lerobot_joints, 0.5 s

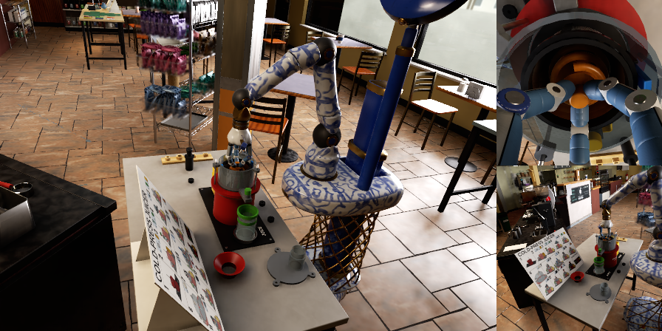R joints 8 9 8 117 0 53 40, 434 -1 242, 1 2 -100, 77 -64 0, 11, tips 0 -13 146, 11 7 146, -12 7 146. Torso joints 490. Base. Camera 834 1052 878, -34 -80 -50, -94 34 9
{"j1.pos": 7.7, "j2.pos": 9.4, "j3.pos": 7.6, "j4.pos": 117.2, "j5.pos": -0.5, "j6.pos": 53.1, "j7.pos": 40.0, "grip.pos": 8, "thumb_x.pos": 0.0, "thumb_y.pos": -13.1, "thumb_z.pos": 145.9, "index_x.pos": 11.0, "index_y.pos": 6.7, "index_z.pos": 146.1, "middle_x.pos": -11.9, "middle_y.pos": 7.4, "middle_z.pos": 145.5, "t1.pos": 489.9, "forward.pos": 0.0, "left.pos": 0.0, "turn_left.pos": 0.0}

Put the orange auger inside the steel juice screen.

{"j1.pos": 7.6, "j2.pos": 9.2, "j3.pos": 7.6, "j4.pos": 117.0, "j5.pos": -0.5, "j6.pos": 53.4, "j7.pos": 40.0, "grip.pos": 9, "thumb_x.pos": 0.0, "thumb_y.pos": -14.7, "thumb_z.pos": 146.2, "index_x.pos": 12.4, "index_y.pos": 7.4, "index_z.pos": 146.3, "middle_x.pos": -13.2, "middle_y.pos": 8.1, "middle_z.pos": 145.8, "t1.pos": 489.9, "forward.pos": 0.1, "left.pos": -0.1, "turn_left.pos": 0.0}
